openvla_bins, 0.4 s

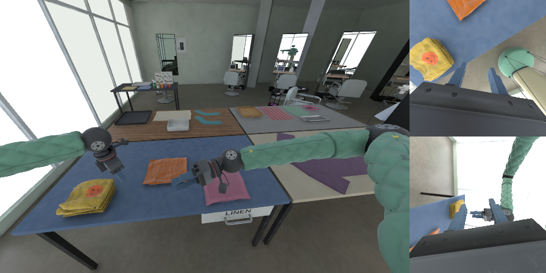R -93 166 471, -92 37 -15, -12 -62 -77, 50. L -382 174 611, -1 78 62, 78 39 -49, 50. Base. Head -7 33. Camera 1594, 0 -83 -55

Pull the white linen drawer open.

139 110 196 64 213 175 116 128 128 128 128 128 128 116 128 128 128 128 128
